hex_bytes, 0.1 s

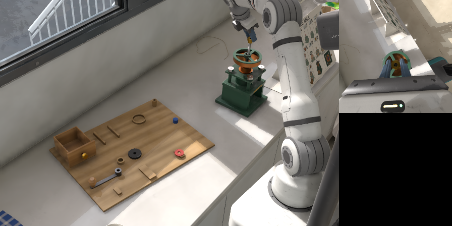R 342 907 1587, 43 88 22, 45 0 -89, 25. Base. Camera 1233, 1 64 77, 100 -2 0

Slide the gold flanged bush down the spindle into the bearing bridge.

7EF801818800800800FC2800800800
